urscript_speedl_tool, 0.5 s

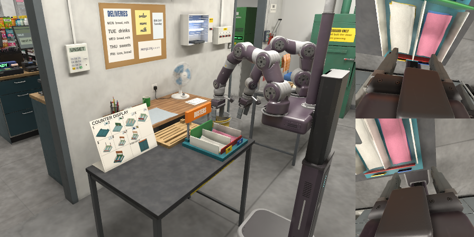R 427 626 1609, -14 98 12, 65 0 76, 79. L 255 624 1567, -1 100 1, 65 0 76, 80. Base. Camera 832, 0 37 93, 100 1 0

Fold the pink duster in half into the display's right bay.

speedl(in_tool([-0.025, 0.127, -0.038, 0.01, -0.06, -0.01]), a=5) # right
rq_move(39) # right
speedl(in_tool([-0.117, -0.107, -0.032, 0.00, 0.00, 0.00]), a=5) # left
rq_move(37) # left
set_base([0.000, 0.000, 0.000])
